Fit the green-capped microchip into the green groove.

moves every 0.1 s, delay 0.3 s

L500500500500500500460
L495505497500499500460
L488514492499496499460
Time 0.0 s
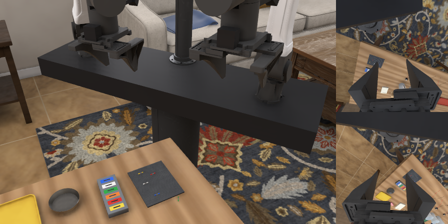C534 R471581418500600500588500452075 L535571381501600499588499452075

L479525485498492499466
L471535479497489500500
L467543475496486500500
L465549475494484501500
L465552477494483501500
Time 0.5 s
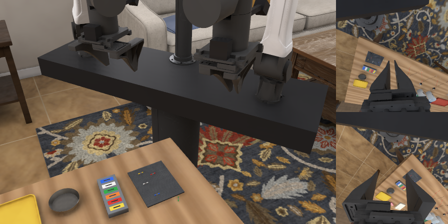C534 R471581418500600500588500452075 L528578376500600496591498460012

L466553478494483501500
L468556478494483500500
L472560479494483500500
L478558484495485500500
L484553488495487500500
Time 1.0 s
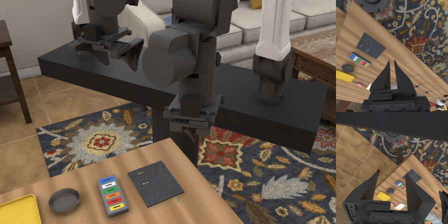C534 R471581418500600500588500452075 L511600364499599486599499486012

L490542493497490500500
L495531496498493500500
L498520499499496499500
hold
hold
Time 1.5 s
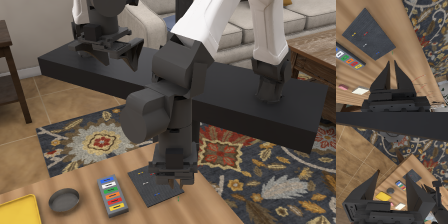C534 R471581418500600500588500452075 L503620358500598479600501505012

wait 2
L505512502501500500500
L509518502502500501500
L509520504
L509518502
L506514502501501501500
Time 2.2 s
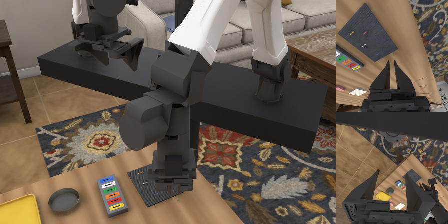C534 R471581418500600500588500452075 L503623357500598478600502506012

L504511502
hold
hold
hold
hold
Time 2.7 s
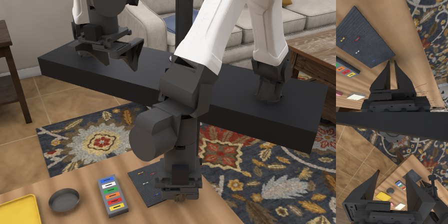C534 R471581418500600500588500452075 L505627358498598479600503505012

hold
L503509502501500500497
hold
L505509503501500499497
hold
L504509503501500499497
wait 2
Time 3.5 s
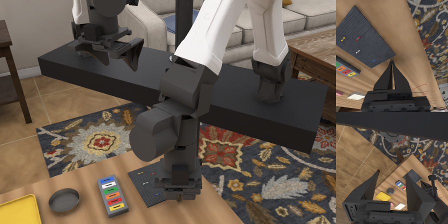C534 R471581418500600500588500452075 L505627357498598479600504505002

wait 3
L498495502500503500500
L491481501499508501500
L483470501499516502500
L471465500498524503500
L461472501498531503500
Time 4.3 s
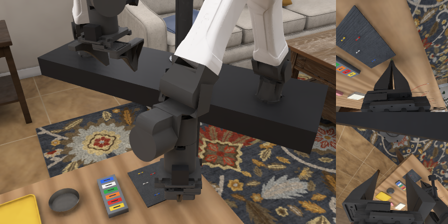C534 R471581418500600500588500452075 L505627358497598480600503503001

L456482503498535502500
L455493505500536501500
L456502506501536500500
L457507508501536499500
L458509508501536500500
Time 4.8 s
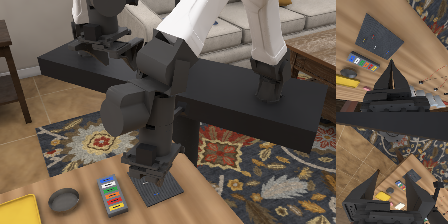C534 R471581418500600500588500452075 L491616359487597481592505461001

L462510507501533500500
L468511505501527500500
L478511505500520500500
L486510505500513500500
L493508504501507500500
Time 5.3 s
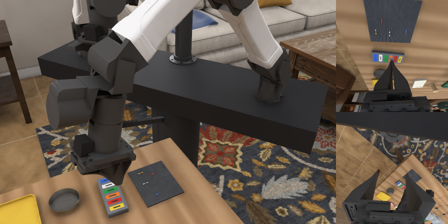C534 R471581418500600500588500452075 L472618361478597490558505419001

hold
hold
hold
hold
hold
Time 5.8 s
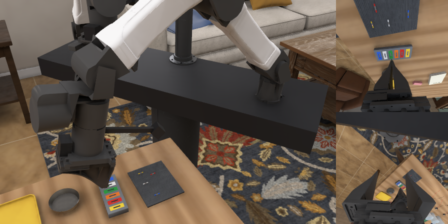C534 R471581418500600500588500452075 L467620362477597493546505411001

hold
L502508503502501498500
L505512504503500496500
L505513505
L504511505502501497500
hold
L504509503502500497500
L504509503
L503508504
